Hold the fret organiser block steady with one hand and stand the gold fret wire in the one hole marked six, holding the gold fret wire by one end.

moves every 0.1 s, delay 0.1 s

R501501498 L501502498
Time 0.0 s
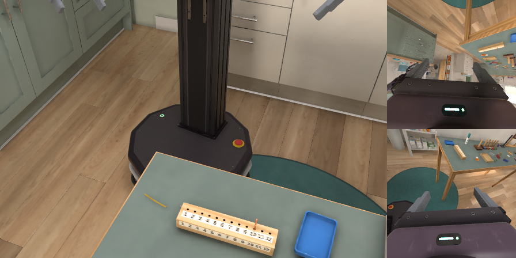C543 R433613475552554434440468427110e366532569 L555604462429564471539502408110e595487471

R500503498 L501504498
R500506498e498497512 L501506499e497498498
R501510499e498501512 L500510499e497502498
R501513499e498505513 L500514499e497506498
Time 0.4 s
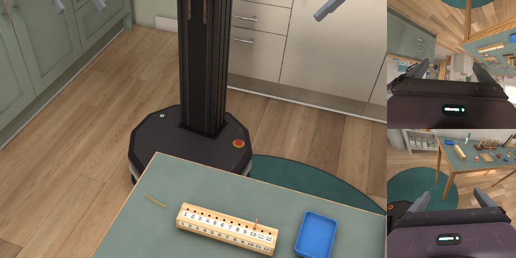C543 R433615474552554434440468427110e366533569 L555605462429564472539502408110e595489471

R500516498e498509513 L500517499e497509498
R500520498e498512512 L501520499e497512498
R500523498e498513511 L501523498e498515499
R500526498e499515510 L501527498e499518500
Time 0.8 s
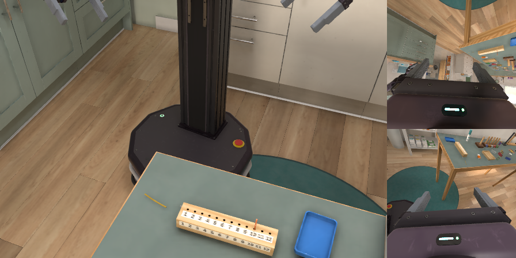C543 R433623474552554434440468427110e366541569 L555613462429564472539502408110e595497471

R500525499e498515511 L500526499e499517499
R500523499e498514512 L500523499e497515498
R500521498e498513512 L501521499e497513498
R500520499e498512511 L501520499e497512498
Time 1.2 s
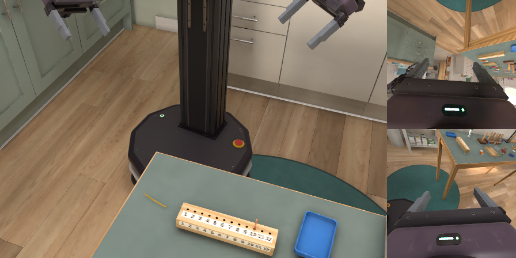C543 R433631474552554434440468427110e367548568 L555622462429564472539502408110e595505471

R500521499e498513511 L500521498e497513498
R500520498e498513512 L500521498e496513498
R500521498e498514511 L501522499e497514498
R500521498e498513511 L501521499e497513498
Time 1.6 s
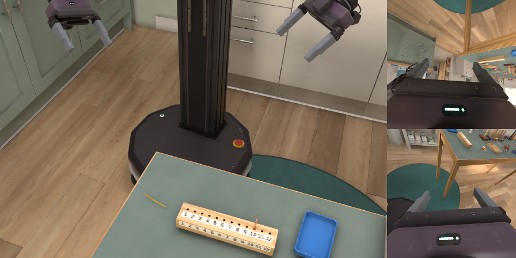C543 R433641474552554434440468427110e367559569 L555632462429564472539502408110e595515471

R501521499e498513511 L500521499e497513498
R501520499e498513511 L500521499e497513498
R500520499e498513511 L501521499e497513498
R500520498e498513511 L501521499e497513498
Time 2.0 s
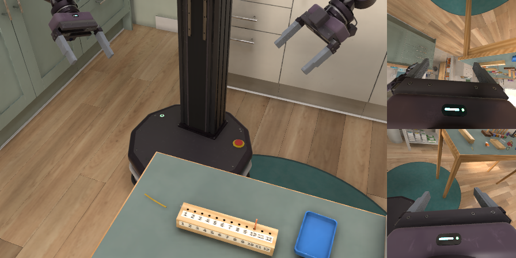C543 R433648475552554434440468427110e367565569 L555639462429564472539502408110e595521471

R500521498e498514510 L500521499e497513498
R500523499e498515510 L500523498e498515499
R500523499e498515510 L501523498e497515499
R500523498e498516510 L501524499e497516498
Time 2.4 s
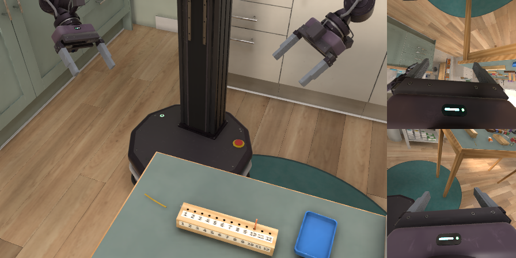C543 R433658475552554434440468427110e366576569 L555649462429564472539502408110e595532472

R500523498e498516510 L500524499e497516498
R501523499e498516511 L500523499e497515498
R501522499e498516511 L500523499e497515498
R500523499e498516510 L501524499e497516498
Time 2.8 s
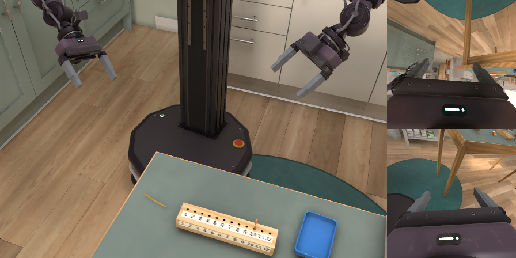C543 R433666474552554434440468427110e366583569 L555657462429564472539502408110e595539471

R500525498e499517509 L501526499e498517498
R500523498e499515509 L501523499e498515498
R501520499e498513510 L500520499e497512498
R500520499e498513510 L500520499e497512498
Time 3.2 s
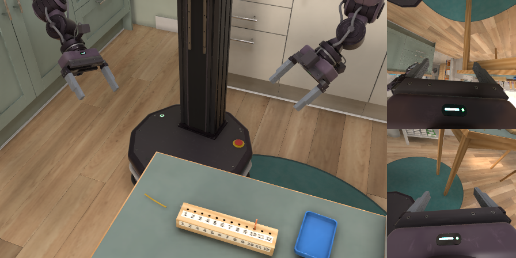C543 R433676474552554434440468427110e367592569 L555666462429564472539502408110e595549471

R500520499e498513510 L500521499e497513498
R500520499e498513510 L501521499e497513498
R500521499e498514510 L501521499e497513499
R500522498e498515509 L501522499e497514498
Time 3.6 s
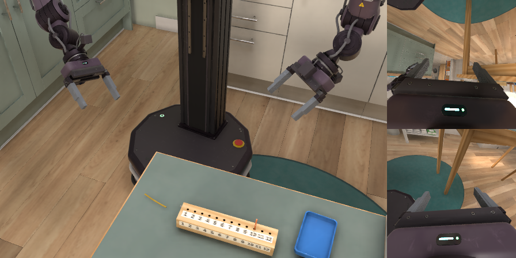C543 R433684474552554434440468427110e367600569 L555675462429564472539502408110e595557471

R501521499e498515509 L500522499e497514498
R501521499e498515509 L500522498e497514498
R500521499e498515510 L500521499e496513498
R500518498e498514511 L501519499e495511497
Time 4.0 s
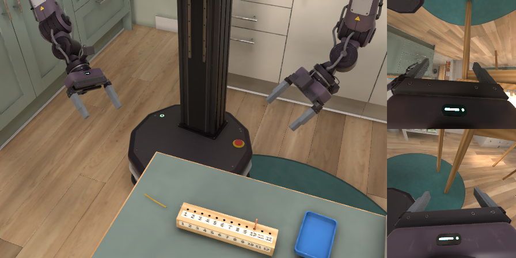C543 R433694475552554434440468427110e366611569 L555684462429564472539502408110e595568471

R500514498e498510511 L501515499e495507497
R500511499e498505509 L500511499e496503498
R500507499e498500509 L500508499
hold
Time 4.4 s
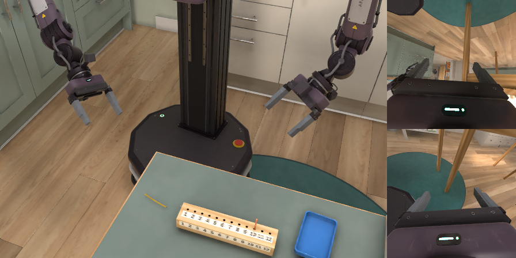C543 R433698474552554434440468427110e366616570 L555688462429564472539502408110e594572471

L501503499
hold
hold
L498501496501496500486
L494498492502492500473
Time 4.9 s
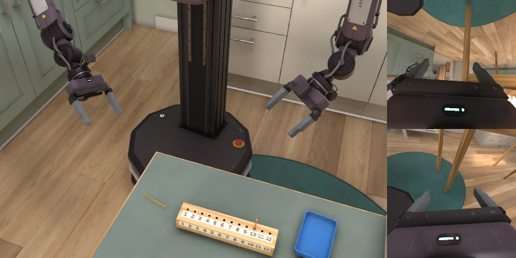C543 R433698474552554434440468427110e366616570 L555688461430564470541503409110e594572471

L488494486502487500500
L483490479503484499460
L478487474503482499462
L475485472503482499463
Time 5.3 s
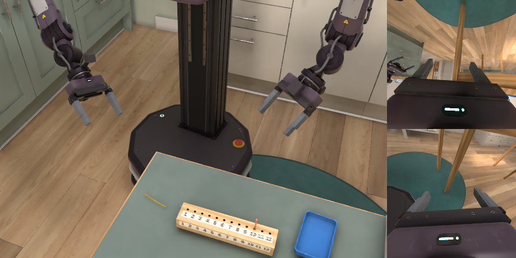C543 R433698474552554434440468427110e366616570 L549684454437566459558505419085e593568471

L475484472503482500500
L475484471503482500478
L475484471503482499500
L476485473503484499500
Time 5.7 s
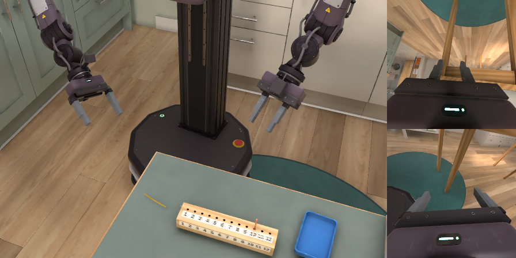C543 R433698474552554434440468427110e366616570 L538676442451569446578508438042e590559472

L486492483502490500500e500488511
Le509496517
L500502498e513499519
Le512500519
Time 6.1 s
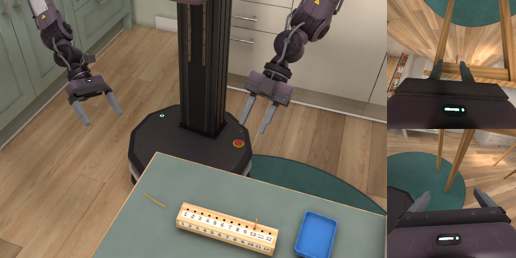C543 R433698474552554434440468427110e366616570 L533673437458570442586509449042e591556476

Le511500519
Le510500520
Le509500520
Le509500519
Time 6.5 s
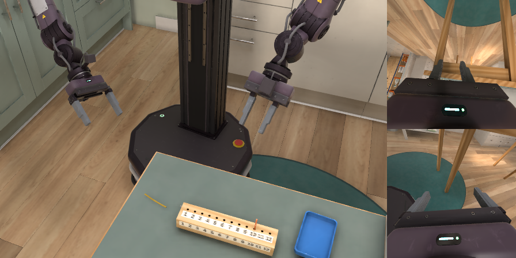C543 R433698474552554434440468427110e366616570 L532673437458570442585509448042e597560483

Le509501520
Le508501520
Le507501520
Le507502520
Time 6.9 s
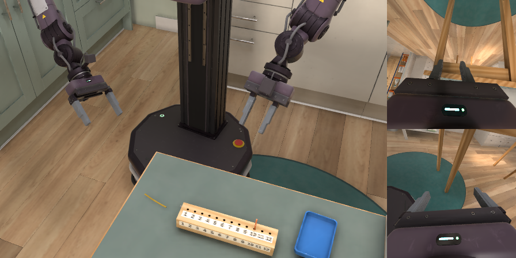C543 R433698474552554434440468427110e366616570 L532673437458570442585509449042e602564492

Le507503521
Le507503522
Le506504522
Le506504523
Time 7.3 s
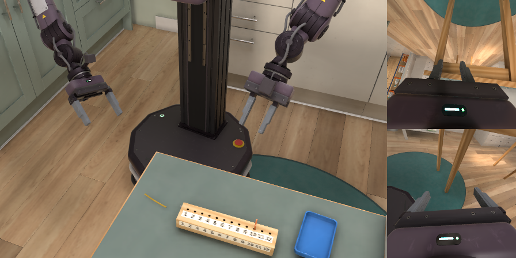C543 R433698474552554434440468427110e366616570 L532673437458570442585509448042e605568497

Le506505524
Le505507525
Le505507525
Le505509527
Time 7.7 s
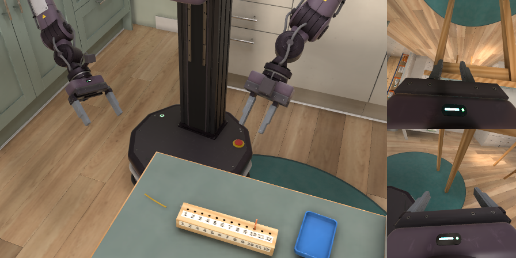C543 R433698474552554434440468427110e366616570 L532673437458570442585509448042e608574505

Le504510527
Le503512528
L496499493501497500487e502513519
L485492482502489500500e502514498
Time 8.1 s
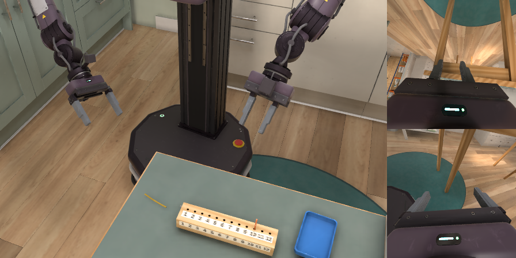C543 R433698474552554434440468427110e366616570 L532673436459570442586509449042e609580511

L477487474503484499500
L475485471504482499500
L475485471504482499500
L476485472503482499500
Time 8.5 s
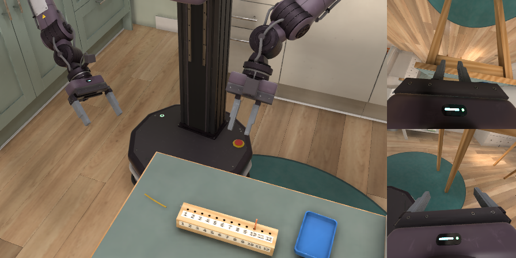C543 R433698474552554434440468427110e366616570 L521665424475574437596510474029e607589491

L477485472502482499500
L478486471502482499500
L478486471503482499500
L478487472503483499500e439488439
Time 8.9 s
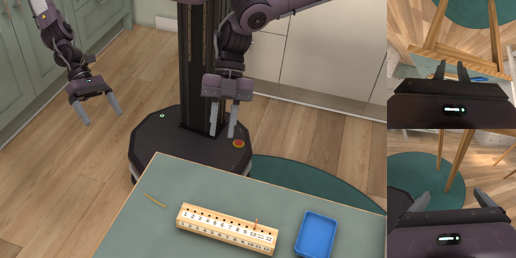C543 R433698474552554434440468427110e366616570 L511658414491575435599509497029e595591469

L477489474503483499500e435475450
L476489473504483499500e431458460
L476489471504482499500e427450471
L475490469503481499500e429453482
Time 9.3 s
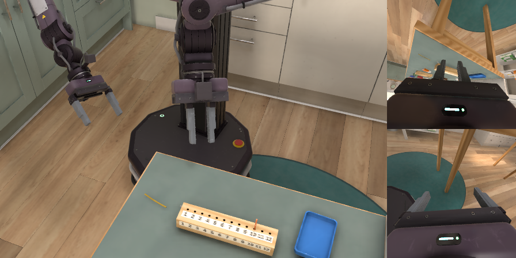C543 R433698474552554434440468427110e366616570 L499651401510579439596507526029e563577445

L474492470503481499500e428462490
L472494470503482499500e428468498
L472497470503482499500e428477504
L473501471503482500500e432493506
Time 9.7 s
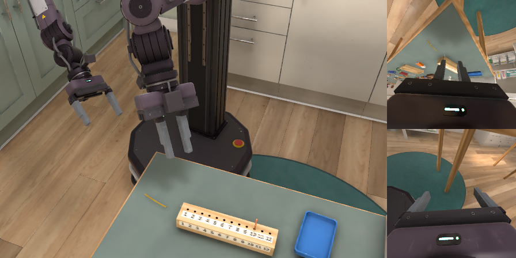C543 R433698474552554434440468427110e366616570 L489648389526581447587505549029e540567442

L475506474503482500500
L481510479503482499500
L486512484503483499500e440518516
L491510488502487500500e449512518
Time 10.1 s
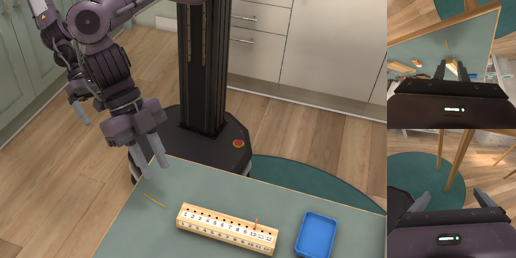C543 R433698474552554434440468427110e366616570 L480650380540582460570500571029e512572444

L492505491501491501500e464510516
L496503494500495501500e481503510
hold
hold
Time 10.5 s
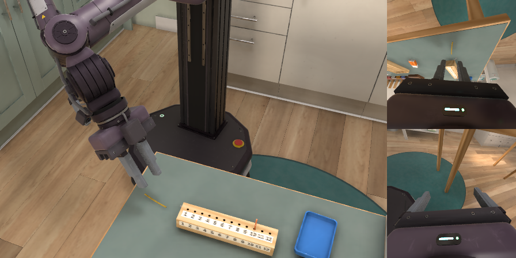C543 R433698474552554434440468427110e366616570 L477652378544583466561500579029e497579450

L499502497
hold
L499502498500500500495
L500504498
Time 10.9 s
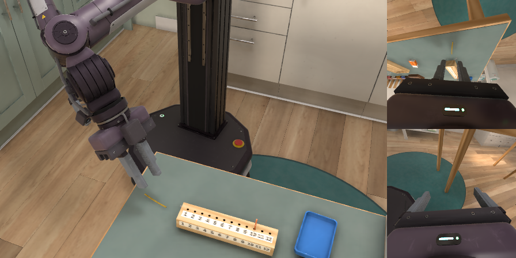C543 R433698474552554434440468427110e366616570 L477652378544583466561500579029e497579450

L499507498500501500490
L498512498
L498516498
L498518498500501500500
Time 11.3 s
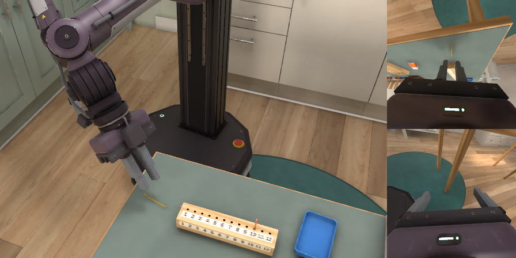C543 R433698474552554434440468427110e366616570 L477655378544583465562500579019e497580450

L499519498
L499517498
L499514498
L499511498
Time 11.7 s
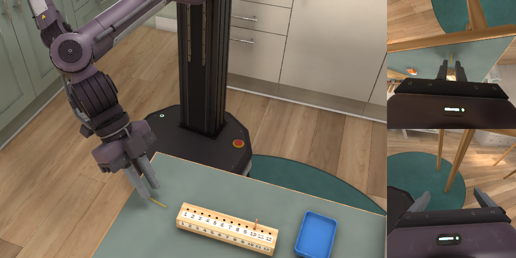C543 R433698474552554434440468427110e366616570 L477661378544583465562500578019e496584450

L499508497
L499507497
L499509498
hold
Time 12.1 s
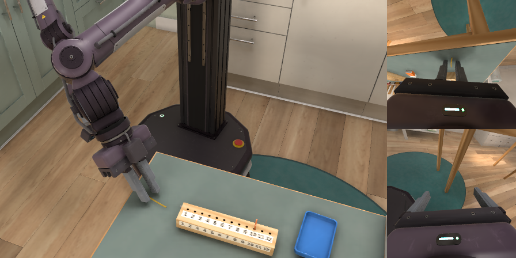C543 R433698474552554434440468427110e366616570 L477664378544583465562500578019e496586450

L500505498
hold
L500505497501500500500
hold
hold
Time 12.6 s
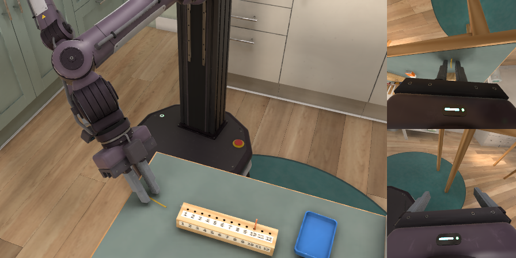C543 R433698474552554434440468427110e366616570 L477664378544583465563500578019e496586450

L500505498500500500488
hold
hold
hold
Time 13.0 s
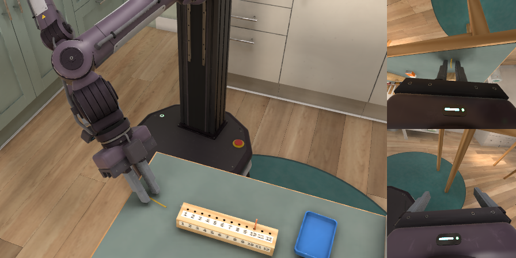C543 R433698474552554434440468427110e366616570 L477664378544582464563501578018e496586450

hold
hold
hold
hold
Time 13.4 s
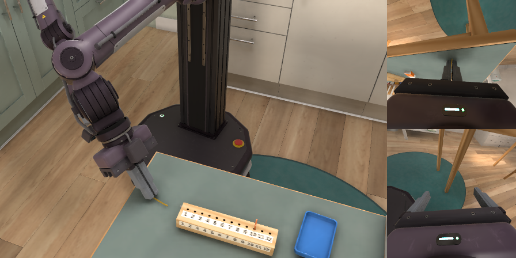C543 R433698474552554434440468427110e366616570 L477664378544582465562500578003e496586450

L498508495
L498511495501500501497
hold
hold
hold
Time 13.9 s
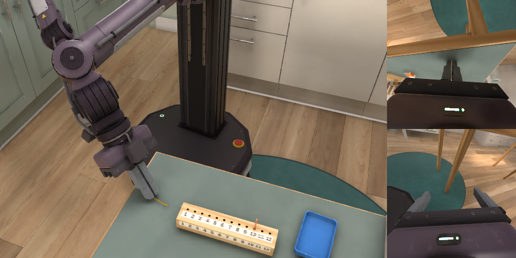C543 R433698475552554434440468427110e366616569 L477664378544583465562500578003e495588450

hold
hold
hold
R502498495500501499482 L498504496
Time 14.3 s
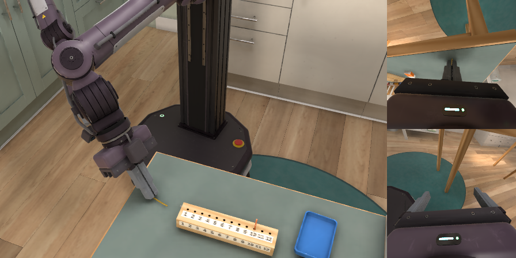C543 R433698475552554434440468427110e366616569 L477664378544583465562500578001e495588450

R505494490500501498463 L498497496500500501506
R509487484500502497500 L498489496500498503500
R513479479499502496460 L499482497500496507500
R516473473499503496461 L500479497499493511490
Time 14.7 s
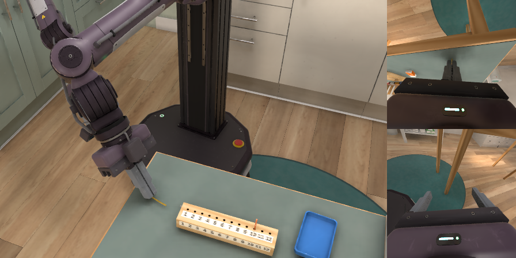C543 R436693469552552432437470428086e366617567 L476661378542584466561502579001e498582448

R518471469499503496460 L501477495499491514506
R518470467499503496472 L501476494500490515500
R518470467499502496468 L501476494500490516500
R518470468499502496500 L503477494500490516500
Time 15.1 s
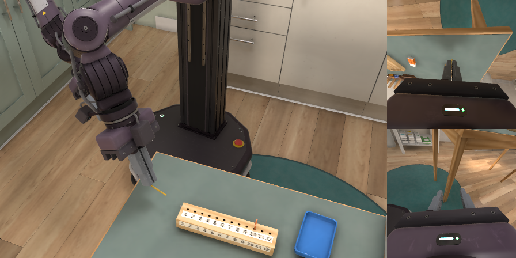C543 R442681458552548429433472431037e367618560 L477651377530590469550513586002e508574445

R518470467499503496477 L505476493500491515500
R518470467499503496500 L506477493500491515500
R518471467499503496500 L506477493500490515500
R518471466499503496500 L508477492500490515500
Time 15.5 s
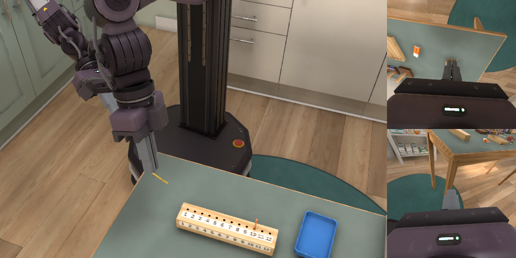C543 R450667444553544427429475434000e370618549 L479640375513595471532524592002e523567443

R519471467499503496500e504493479 L509478492499491515500e535484504
R519471466499503495500 L511479492499491515500
R518472467499502496500 L512479492500490515500
R518471466499503496500 L513479491500490515500
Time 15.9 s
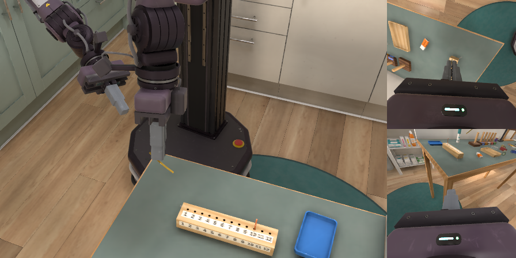C543 R460652428552538424424480438000e376617533 L484628372493595470510531595002e541563444

R519471466499503496500 L513480491499490515500
R519472466499503496500 L514481491499490516500
R519473466499503496500 L515481491500491516500
R519472465499503495500 L515482491500491515500
